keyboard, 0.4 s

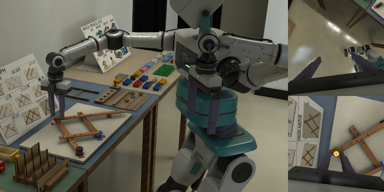R -359 882 1841, 0 100 0, 94 0 -34, 36. L 202 622 1288, 0 100 0, -35 0 94, 128. Base. Camera 942, 1 39 92, 100 -4 0

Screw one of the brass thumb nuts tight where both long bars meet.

R> d1 q11 x4
